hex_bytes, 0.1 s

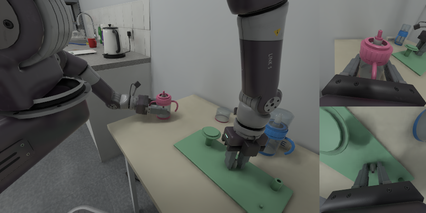R 231 374 299, 1 100 0, 100 -1 0, 27. L 19 345 583, 98 18 5, 5 0 -100, 66. Base. Camera 399, 0 51 86, 100 0 0

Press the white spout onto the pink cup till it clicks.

800800800800800800FEC8008008008008008005BD800800800
